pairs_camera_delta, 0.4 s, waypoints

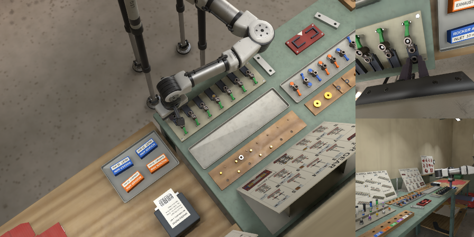R -16 -13 1465, 5 36 93, -80 57 -17, 16. Base. Camera 2236, -5 -37 -93

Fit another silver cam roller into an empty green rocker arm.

position x=+14 y=+18 z=-7 rotation rx=-0.1 ry=+0.0 rz=-0.1 grip=-3 | base forward=+0 left=+0 turn_left=+0.0
